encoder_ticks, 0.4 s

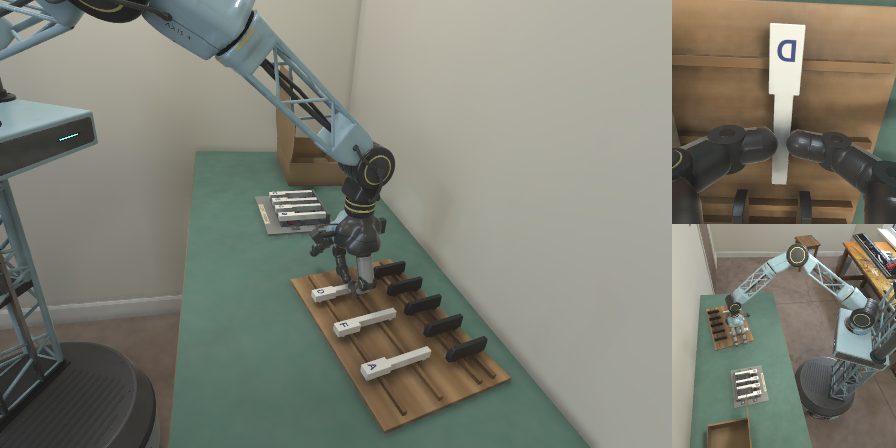R joints 15 64 38 83 -46 50 -88, 828 110 37, 0 0 -100, -59 81 0, 6, tips 0 -17 159, 30 125 157, 0 12 161, -30 125 157. Torso joints 579. Base. Camera 879 -593 555, -12 87 -47, 98 18 10
2220,2776,2482,2987,1520,2614,1043,6,0,-17,159,30,125,157,0,12,161,-30,125,157,579,0,0,2048

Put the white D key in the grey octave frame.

2221,2772,2483,2988,1521,2616,1042,0,0,-11,154,30,114,166,0,0,153,-30,114,166,579,0,0,2048
